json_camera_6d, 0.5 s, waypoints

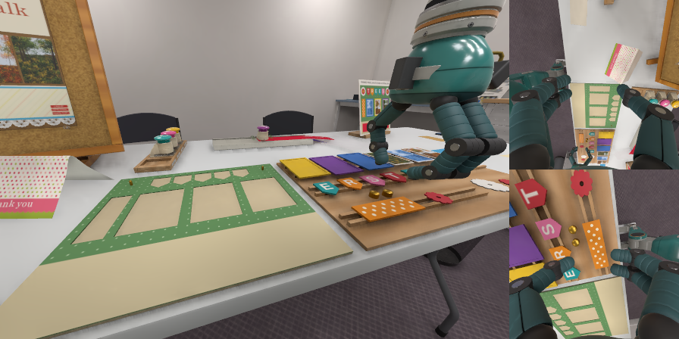R 204 0 238, 0 92 38, 8 38 -92, 48, tips 0 -36 136, 12 29 131, -12 30 131. L -361 -157 72, 0 91 41, -25 -40 88, 67, tips 0 43 146, 12 -41 146, -12 -41 146. Base. Head -14 24. Camera 931, 0 -91 -41
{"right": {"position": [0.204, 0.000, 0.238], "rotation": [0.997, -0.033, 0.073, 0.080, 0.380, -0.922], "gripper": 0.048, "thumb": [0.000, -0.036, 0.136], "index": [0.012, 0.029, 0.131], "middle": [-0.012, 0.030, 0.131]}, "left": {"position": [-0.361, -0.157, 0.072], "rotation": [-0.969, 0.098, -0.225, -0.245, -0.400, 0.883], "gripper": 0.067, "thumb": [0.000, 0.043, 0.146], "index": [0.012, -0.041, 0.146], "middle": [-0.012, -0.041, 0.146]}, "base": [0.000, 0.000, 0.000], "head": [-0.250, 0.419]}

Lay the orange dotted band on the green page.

{"right": {"position": [0.201, 0.043, 0.247], "rotation": [0.967, -0.102, 0.232, 0.253, 0.366, -0.895], "gripper": 0.043, "thumb": [0.000, -0.031, 0.129], "index": [0.012, 0.027, 0.131], "middle": [-0.012, 0.027, 0.131]}, "left": {"position": [-0.360, -0.157, 0.073], "rotation": [-0.969, 0.098, -0.225, -0.245, -0.399, 0.883], "gripper": 0.068, "thumb": [0.000, 0.043, 0.146], "index": [0.012, -0.042, 0.146], "middle": [-0.012, -0.042, 0.146]}, "base": [0.000, 0.000, 0.000], "head": [-0.249, 0.419]}
